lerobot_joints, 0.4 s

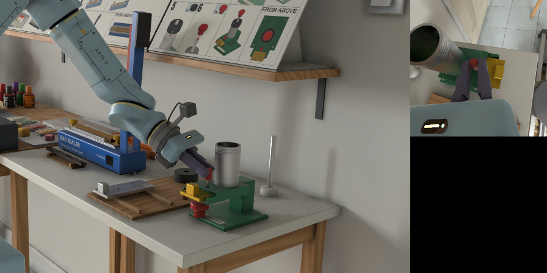R joints -44 55 -40 112 -70 38 -46, 579 -33 110, 31 -81 -50, -93 -36 0, 12. Torso joints 515. Base. Camera -140 -811 425, 66 72 -23, 74 -67 5
{"j1.pos": -43.6, "j2.pos": 55.5, "j3.pos": -40.2, "j4.pos": 111.7, "j5.pos": -70.0, "j6.pos": 37.6, "j7.pos": -46.3, "grip.pos": 17, "t1.pos": 515.2, "forward.pos": 0.0, "left.pos": 0.0, "turn_left.pos": 0.0}

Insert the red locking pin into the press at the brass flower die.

{"j1.pos": -43.5, "j2.pos": 56.7, "j3.pos": -39.9, "j4.pos": 111.5, "j5.pos": -70.0, "j6.pos": 37.2, "j7.pos": -45.2, "grip.pos": 0, "t1.pos": 515.1, "forward.pos": 0.0, "left.pos": 0.1, "turn_left.pos": 0.0}
